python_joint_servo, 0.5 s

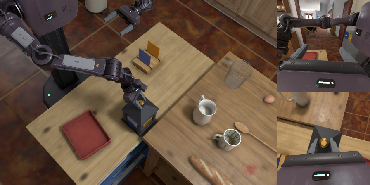R joints 83 -4 -76 39 -63 -23 -83, 704 74 217, 44 21 -87, 42 -91 0, 37. L joints -8 55 25 123 -68 51 -134, 369 176 399, 3 -100 -7, -100 -3 -7, 110. Torso joints 787. Base. Camera 1083 -335 1353, -33 34 -88, 65 76 5
right.servo_j([1.440, -0.069, -1.323, 0.685, -1.100, -0.395, -1.440])
right.gripper.move(0.037)
left.servo_j([-0.133, 0.961, 0.444, 2.148, -1.192, 0.893, -2.347])
left.gripper.move(0.110)
torso.move(0.787)
base.move(0.000, 0.000, 0.000)

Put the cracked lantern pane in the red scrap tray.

right.servo_j([1.463, -0.075, -1.312, 0.678, -1.127, -0.392, -1.433])
right.gripper.move(0.000)
left.servo_j([-0.135, 0.960, 0.446, 2.148, -1.193, 0.894, -2.348])
